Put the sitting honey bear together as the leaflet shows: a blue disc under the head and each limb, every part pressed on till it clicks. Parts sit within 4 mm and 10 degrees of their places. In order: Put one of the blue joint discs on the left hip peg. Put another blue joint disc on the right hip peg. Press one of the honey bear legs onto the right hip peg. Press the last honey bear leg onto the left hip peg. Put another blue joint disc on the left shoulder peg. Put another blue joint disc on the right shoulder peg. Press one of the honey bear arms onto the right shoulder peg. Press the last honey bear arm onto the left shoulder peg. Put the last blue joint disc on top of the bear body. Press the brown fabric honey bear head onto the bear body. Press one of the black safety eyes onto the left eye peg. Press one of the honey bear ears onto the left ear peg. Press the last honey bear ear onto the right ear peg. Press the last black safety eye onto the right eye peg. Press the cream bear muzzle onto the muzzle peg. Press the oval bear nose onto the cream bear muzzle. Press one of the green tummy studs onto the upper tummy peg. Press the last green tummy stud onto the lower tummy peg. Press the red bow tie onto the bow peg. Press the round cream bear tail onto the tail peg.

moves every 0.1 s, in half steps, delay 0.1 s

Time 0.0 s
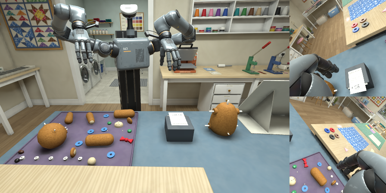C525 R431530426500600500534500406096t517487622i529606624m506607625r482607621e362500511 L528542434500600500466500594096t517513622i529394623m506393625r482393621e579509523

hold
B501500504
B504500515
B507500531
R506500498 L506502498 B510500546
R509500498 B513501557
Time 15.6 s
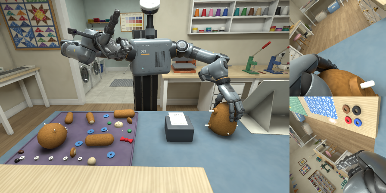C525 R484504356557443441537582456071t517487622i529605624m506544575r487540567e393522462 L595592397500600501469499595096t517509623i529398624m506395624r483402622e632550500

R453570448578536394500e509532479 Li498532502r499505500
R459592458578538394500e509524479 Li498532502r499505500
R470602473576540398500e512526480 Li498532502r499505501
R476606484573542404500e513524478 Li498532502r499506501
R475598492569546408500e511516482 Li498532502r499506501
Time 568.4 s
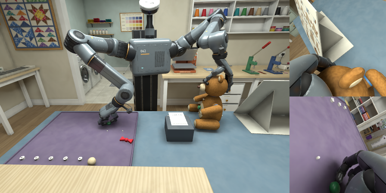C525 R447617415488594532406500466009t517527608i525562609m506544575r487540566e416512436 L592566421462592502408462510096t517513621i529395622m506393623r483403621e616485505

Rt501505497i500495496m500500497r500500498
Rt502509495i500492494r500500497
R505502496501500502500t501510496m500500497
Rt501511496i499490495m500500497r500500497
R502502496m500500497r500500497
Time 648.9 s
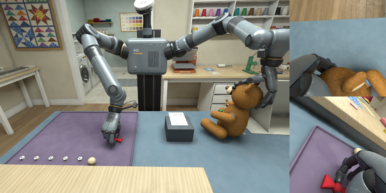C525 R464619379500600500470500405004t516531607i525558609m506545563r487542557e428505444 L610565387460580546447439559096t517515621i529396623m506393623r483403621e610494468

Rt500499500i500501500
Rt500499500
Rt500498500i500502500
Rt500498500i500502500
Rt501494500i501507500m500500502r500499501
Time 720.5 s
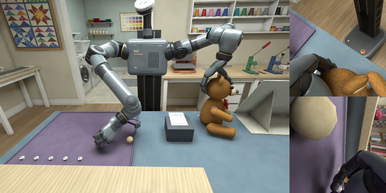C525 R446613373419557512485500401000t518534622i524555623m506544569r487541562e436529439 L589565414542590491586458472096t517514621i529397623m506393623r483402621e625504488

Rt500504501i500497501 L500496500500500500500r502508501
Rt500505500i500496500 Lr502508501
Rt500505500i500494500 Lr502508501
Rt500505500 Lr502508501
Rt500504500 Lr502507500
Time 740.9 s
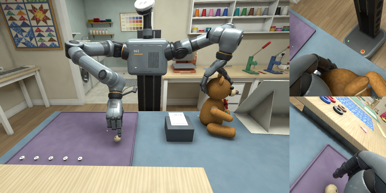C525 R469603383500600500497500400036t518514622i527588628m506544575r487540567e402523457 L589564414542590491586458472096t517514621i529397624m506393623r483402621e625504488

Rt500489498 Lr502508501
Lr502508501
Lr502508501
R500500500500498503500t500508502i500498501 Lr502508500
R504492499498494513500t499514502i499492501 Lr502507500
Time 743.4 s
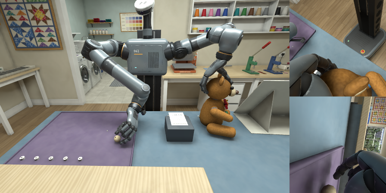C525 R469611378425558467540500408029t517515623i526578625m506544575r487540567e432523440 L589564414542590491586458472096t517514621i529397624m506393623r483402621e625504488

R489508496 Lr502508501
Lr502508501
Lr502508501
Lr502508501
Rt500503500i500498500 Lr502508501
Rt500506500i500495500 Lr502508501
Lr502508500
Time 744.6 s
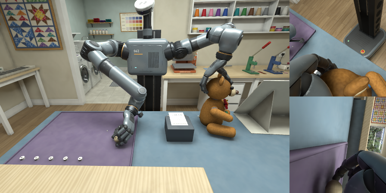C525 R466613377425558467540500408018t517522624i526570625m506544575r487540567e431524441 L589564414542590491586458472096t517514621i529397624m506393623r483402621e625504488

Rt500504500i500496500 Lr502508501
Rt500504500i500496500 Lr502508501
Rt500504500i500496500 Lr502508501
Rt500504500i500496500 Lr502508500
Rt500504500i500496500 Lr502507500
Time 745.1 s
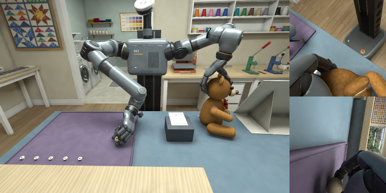C525 R466613377425558467540500408010t517528624i525564625m506544575r487540567e431524441 L589564414542590491586458472096t517514621i529397624m506393623r483402621e625504488

Rt500504500i500496500 Lr502508500
Rt500504500i500496500 Lr502508501
Rt500505500i500496500 Lr502508501
Rt500505500i500496500 Lr502508501
Rt500505500i500496500 Lr502508501
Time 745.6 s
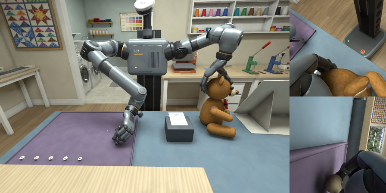C525 R466613377425558467540500408001t517534624i525558625m506544575r487540567e431524441 L589564414542590491586458472096t517514621i529397624m506393623r483402621e625504488

Rt500501500i500498500 Lr502508501
Rt501504498i500496498m500500499r500500499 Lr502508501
Rt501508497i499491496m500500497r500500497 Li496539501r502508500
Rt501511496i499490496 Lr502508500
Rm500500497r500500497 Lr502508500
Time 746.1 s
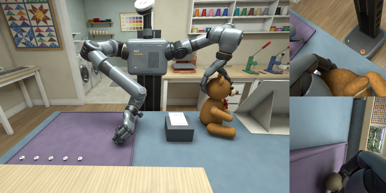C525 R466613377425558467540500408000t517539623i524554623m506544574r487540566e431524441 L589564414542590491586458472096t517514621i529397624m506393623r483402621e625504488

Rt501505498i500496498m500500497r500500497 Lr502508501
Rt500496502i500504502m500500503r500500503 Lr503509501
Rt500499502i500501502 Lr503508501
Rt500500502 Lr502508501
Rt500503500i499496500 Lr502508501
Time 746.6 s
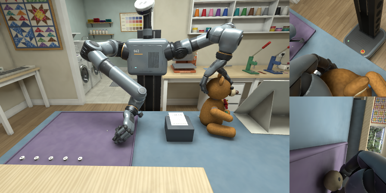C525 R466613377425558467540500408000t517539623i524554625m506543574r487540565e431524441 L589564414542590491586458472096t517514621i529397624m506393623r483402621e625504488

Rt501506498i500494498 L500496500r502508501
Rt502513496i499487495m500500497r500500497 Lr502508500
Rt502517494i499484493 Lr502508500
Rm500500497r500500497 Lr503508500
Rm500500497r500500497 Lr503508501
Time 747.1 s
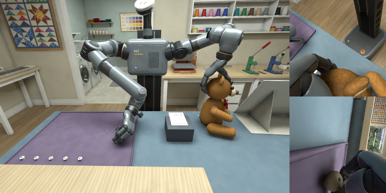C525 R466614376425558467540500408000t516543623i524551625m506544572r487540564e431524441 L589564414542591491586458472096t517514621i529397624m506393623r483402621e625504488

Rt502509496i499491496m500500497r500500497 Lm499526501r503509501
Rt502503498i500496498 L497496500500500500500r503509501
Rt501497499i500503500m500499500r500501500 Lm499526500r503508501
Rt501483501i501517502m500500503r500500503 L498496501m499526500r503508501
Rt501473501i503526501m500500505r500500505 Lt500453501m499526500r503508501
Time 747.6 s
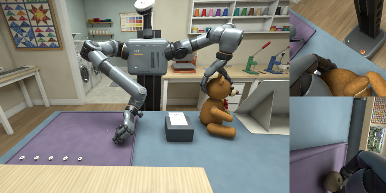C525 R466613376425558467540500408000t515542623i524551624m506544569r487540561e431524441 L589564414542591491586458472096t517514621i529397624m506393624r483402621e625503488

Rt501475500i502524500m500501505r500500505 Lm499526500r503508500
Rr500500503 Lm499526500r503508500
Rt500495500 Lt501453501m499526500r503508500
Lt502453501m499525500r503508501
Lm499525500r503508501
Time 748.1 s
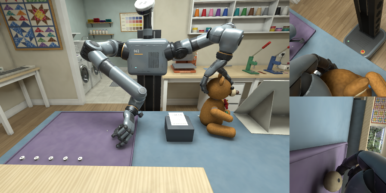C525 R466613376425558467540500408031t516514623i526578625m506544575r487540567e431524441 L589564414542591491586458472096t516514621i529397624m506394624r483402621e625504488

Rt501501500i500499500 Lm499525500r502508501
Lt503453501m499525500r502508501
Lm499526500r502508501
Lm499526500r502508501
Lm499526500r502508501
R501498502 Lm499526500r502508500
R515488508 Lm499526500r502507500
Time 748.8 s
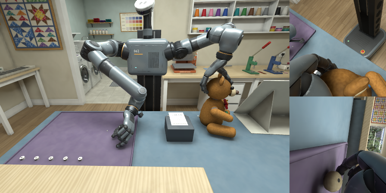C525 R466613376425558467540500408029t517515623i526578625m506544575r487540567e431524441 L589564414542591491586458472096t517514621i529397624m506393624r483402621e625504488

R531476515 Lm499526500r502507500
R537470519 Lm499526500r502508501
R533472517 Lm499526500r502508501
R519482510 Lm499526500r502508501
R507494505 Lm499526500r502508501
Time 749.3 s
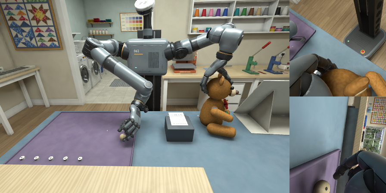C525 R474607380425558467540500408029t517515623i526578625m506544575r487540567e434521440 L589564414542591491586458472096t517514621i529397624m506393624r483402621e625504488

Lm499526500r502508501
Lm499526500r502508501
R500498500t500499500i500501500 Lm499526500r502508500
R499486498502506487500 Lm499526500r502508500
R496472498505512472500 Lm499526500r502508500
R490462498509518455500 Lm499526500r502508501
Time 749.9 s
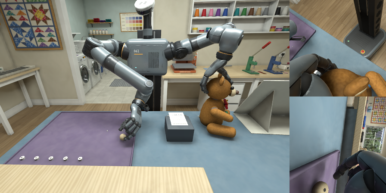C525 R474606380427561469538499408030t517515623i526578625m506544575r487540567e433520440 L589564414541591491586458472096t517514621i529397624m506393624r483402621e625504488

R487458498512524443500 Lm499526500r502509501
R486458496514526439500 Lm499526500r502508501
R486464496514526439500 Lm499526500r502508501
R485472497512526437500 Lm499526500r502508501
R485480497512526440500 Lm499526500r502508501
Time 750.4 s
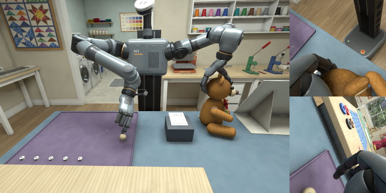C525 R473597380462592489515495401030t517514623i526578625m506544575r487540567e415516448 L589564414542591491586458472096t517514621i529397624m506393624r483402621e625504488

R487494498510522453500 Lm499526500r502508500
R490508498507516465500 Lm499526500r502508500
R494508500503508479500 Lm499526500r502508500
Lm499526500r502508501
Lm499526500r503509501
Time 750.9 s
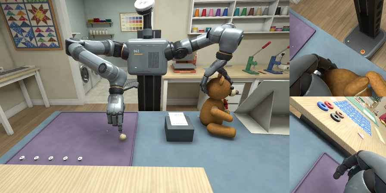C525 R471596380500600500497500400030t517514623i526578625m506544575r487540567e404520455 L589564414542591491586458472096t517514621i529397624m506393624r483402621e625504488

Lm499526500r503509501
Rt500501500 Lt501453501m499526500r503508501
R501494502500488503500i500499500 Lm499526500r502508501
R503486503498476504500 Lm499526500r502508501
R502490506500462506500 Lm499526500r502508500
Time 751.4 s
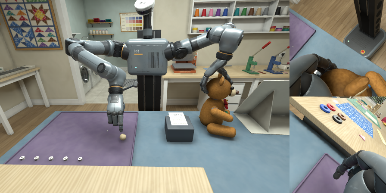C525 R472595380499600499503499400030t517515623i526578625m506544575r487540567e403520456 L589564414541591491586458472096t517514621i529397624m506393624r483402621e625504488

R504502507500448506500 Lm499526500r502508500
R502518506498444507500 Lm499526500r503508500
R502526506498446507500 Lm499526500r503508501
R504530505498456504500 Lm499526500r503509501
R503530503498470504500 Lm499526500r503509501
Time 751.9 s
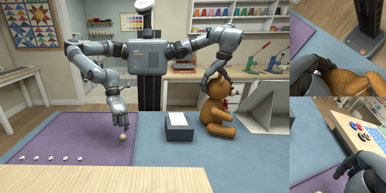C525 R473598381494600496548500412029t517515623i526578625m506544575r487540567e400522459 L589564414542591491586458472096t517514621i529397624m506393624r483402621e625504488

R500518503498484501500 Lm499526500r503508501
Lm499526500r503508501
R498500501 Lm499526500r503508501
R500500503500500500500 Lm499526500r503508500
R498502501 Lm499526500r503508500
R500520500 Lm499526500r503508500
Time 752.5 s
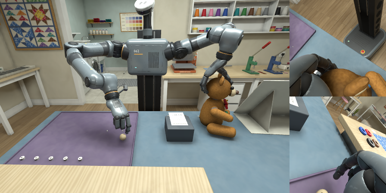C525 R473601381493600495557500418029t517515623i526578625m506544575r487540567e399525459 L589564414542591491586458472096t517514621i529397624m506393624r483402621e625504488

R500540497501500502500 Lm499526500r503508501
R497548497 Lm499526500r503509501
R497544497 Lm499526500r503509501
R497534500 Lm499526500r503508501
R497520500 Lm499526500r503508501
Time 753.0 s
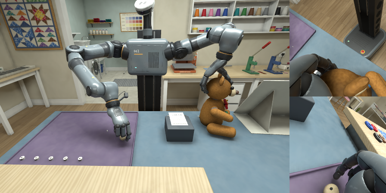C525 R473612381492600496557501418029t517515623i526578625m506544575r487540567e401530457 L589564414542591491586458472096t517514621i529397624m506393624r483402621e625504488

R498510501 Lm499526500r503508501
Lm499526500r503508501
Lm499526500r503508500
Lm499526500r503508500
Rt500502500i500498500 Lm499526500r503508500
Rt500505500i500495500 Lm499526500r503508501
Lm499526500r503509501
Rt500504500i500495500 Lm499526500r503508501
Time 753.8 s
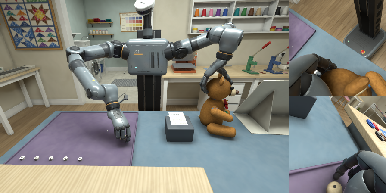C525 R473614381492600495557501418026t517517623i526576625m506544575r487540567e401531457 L589564414542591491586458472096t517514621i529397624m506393624r483402621e625504488

Rt500503500i500495500 Lm499526500r503508501
Rt500503500i500495500 Lm499526500r503508501
Rt500503500i500495500 Lm499526500r503508501
Rt500504500i500495500 Lm499526500r503508500
Rt500504500i500495500 Lm499526500r503508500
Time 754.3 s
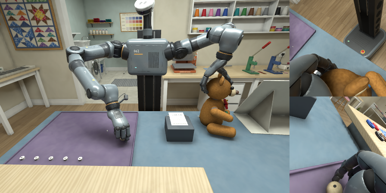C525 R473614380492600495557501418017t517522623i525568625m506544575r487540567e401531457 L589564414542591491586458472096t517514621i529397624m506393624r483402621e625504488

Rt500501500i500498500 Lm499526500r503508500
Rt500507499i499492498m500500498r500500498 Lm499526500r503508501
Rt501513497i499487495m500500497r500500497 Lm499526500r503509501
Rt502516496i499485495 Lm499526500r503509501
Rt503517496i499485495m500500497r500500497 Lm499526500r503508501
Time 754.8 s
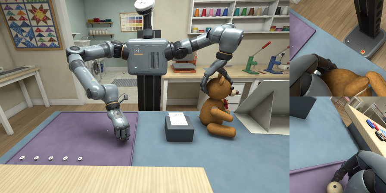C525 R473614380492600495557501418014t516524624i525565625m506544573r487540565e401531457 L589564414542591491586458472096t517514621i529397624m506393624r483402621e625504488

Rm500500497r500500497 Lm499526500r503508501
Rm500500497 Lm499526500r503508501
Rm500500497r500500497 Lm499526500r503508501
Lm499526500r503508500
Rm500500497r500501497 Lm499526500r503508500
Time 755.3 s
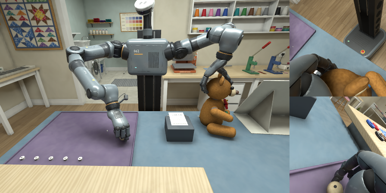C525 R473614380492600495557501418013t516525623i525564624m506544568r487540560e401531457 L589564414542591491586458472096t517514621i529397624m506393624r483402621e625504488

Lm499526500r503508500
Rm500500497r500501498 Lm499526500r503508501
Lm499526500r503509501
Lm499526500r503509501
Rt504516496m500501499r500501499 Lm499526500r503508501
Lm499526500r503508501
R500498500 Lm499526500r503508501
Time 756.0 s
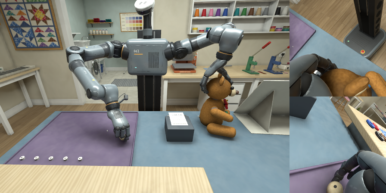C525 R473614380492600495557501418013t516525623i525564624m506545564r487542557e401531457 L589564414542591491586458472096t517514621i529397624m506393624r483402621e625504488

R498482501498504504500 Lm499526500r503508500
R497462503498508510500 Lm499526500r503508500
R495464504497516515500 Lm499526500r503508500
R495478504495522522500 Lm499526500r503508501
R497488503495524528500 Lm499526500r503509501
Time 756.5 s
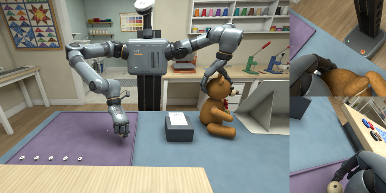C525 R472608381485599495551503414013t516525623i525564625m506545564r486542556e402526456 L589564414542591491586458472096t517514621i529397624m506393624r483402621e625504488

R497492500495526528500 Lm499526500r503509501
R497494500495526528500 Lm499526500r503508501
R496496501495524528500 Lm499526500r503508501
R494498502495524528500 Lm499526500r503508501
R496500501495526528500 Lm499526500r503508501
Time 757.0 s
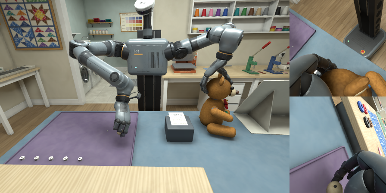C525 R470606381460592497528509405013t516525623i525564625m506545564r486542556e412522449 L589564414542591491586458472096t517514621i529397624m506393624r483402621e625504488

R496502501495526528500 Lm499526500r503508500
R496502501495524528500 Lm499526500r503508500
R496504501495524528500 Lm499526500r503508500
R496506501495526528500 Lm499526500r503508501
R496508501495526528500 Lm499526500r503509501
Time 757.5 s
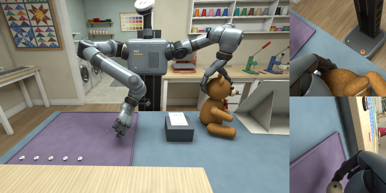C525 R467606381438578505502509400013t516525623i525564625m506545564r486542556e427523442 L589564414542591491586458472096t517514621i529397624m506393624r483402621e625504488

R494510502495524528500 Lm499526500r503509501
R496514501495522528500 Lm499526500r503508501
R494516500495522525500 Lm499526500r503508501
R497518500496516517500 Lm499526500r503508501
R498518501498508510500 Lm499526500r503508501
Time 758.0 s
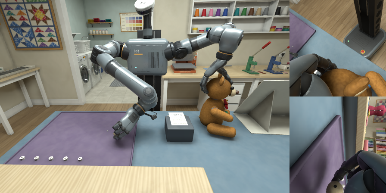C525 R466609382423561519478502403013t516525623i525564625m506545564r486542556e445530438 L589564414542591491586458472096t517514621i529397624m506393624r483402621e625504488

R498518501 Lm499526500r503508500
R498518501 Lm499526500r503508500
R498510501500500500500 Lm499526500r503508500
Lm499526500r503508501
R500500500 Lm499526500r503509501
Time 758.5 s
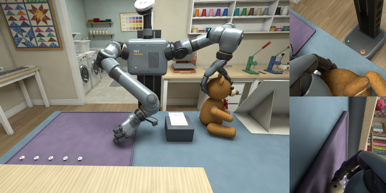C525 R465613382421557521474500403013t516525623i525564625m506545564r486542556e449534438 L589564414542591491586458472096t517514621i529397624m506393624r483402621e625504488

Rt505516496 Lm499526500r503509501
Rt504513497i499488496 Lm499526500r503508501
Rt501505499i499495499 Lm499526500r503508501
Rt499500500i500501500 Lm499526500r503508501
Rt499499500i500501500 Lm499526500r503508501
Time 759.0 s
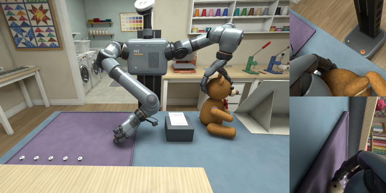C525 R465613382421557521474500403015t517524623i525565625m506545564r486542556e449534438 L589564414542591491586458472096t517514621i529397624m506393624r483402621e625504488

Rt500498500i500501500 Lm499526500r503508500
Rt500498500i500502500 Lm499526500r503508500
Rt500495500i500506500m500500501r500500501 Lm499526500r503508500
Rt500492500i501510500m500499505r500499505 Lm499526500r503508501
Rt501494500m500500506r500497506 Lm499526500r503509501
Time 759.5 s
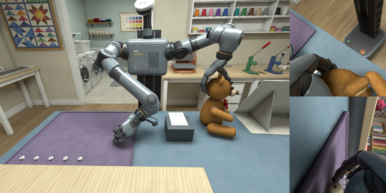C525 R465613382421557521474500403021t516520623i526570625m506545564r486542557e449534438 L589564414542591491586458472096t517514621i529397624m506393624r483402621e625504488

Rm500500506r500498507 Lm499526500r503509501
Ri500502500m500500505r500499505 Lm499526500r503508501
Rm500499505r500500504 Lm499526500r503508501
Lm499526500r503508501
Lm499526500r503508501
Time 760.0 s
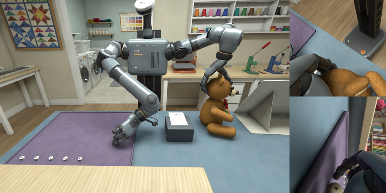C525 R465613382421557521474500403029t517515623i526577625m506544574r487540566e449534438 L589564414542591491586458472096t517514621i529397624m506393624r483402621e625504488

Lm499526500r503508500
Lm499526500r503508500
Lm499526500r503508500
Lm499526500r503508501
R501498502 Lm499526500r503509501
R512488498 Lm499526500r503509501
R525478495 Lm499526500r503508501
R526470494 Lm499526500r503508501
R522464495 Lm499526500r503508501
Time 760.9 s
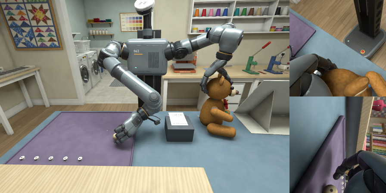C525 R469610381421557521474500403029t517515623i526577625m506544575r487540566e451533438 L589564414542591491586458472096t517514621i529397624m506393624r483402621e625504488

R517460496 Lm499526500r503508501
R512464498 Lm499526500r503508501
R506476500 Lm499526500r503508500
Lm499526500r503508500
Lm499526500r503508500
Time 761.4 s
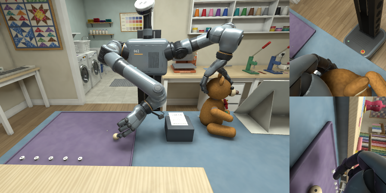C525 R472602380421557521474500403029t517515623i526577625m506544575r487540566e453529438 L589564414542591491586458472096t517514621i529397624m506393624r483402621e625504488

Lm499526500r503508501
R498500501499500498500 Lm499526500r503509501
R494490502497500487500 Lm499526500r503509501
R487478503495500473500 Lm499526500r503508501
R477474504491498455500 Lm499526500r503508501
R468478506486498444500e371476521 Lm499526500r503508501
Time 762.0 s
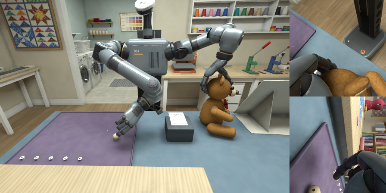C525 R471600380430569519475501403029t517515623i526577625m506544575r487540566e446525438 L589564414541591491586458472096t517514621i529397624m506393624r483402621e625504488

R462484508485500436500e362486536 Lm499526500r503508501
R462492508487500435500e364494553 Lm499526500r503508500
R461498510487498435500 Lm499526500r503508500
R460500508485498436500 Lm499526500r503508500
R460504508486498434500 Lm499526500r503508501
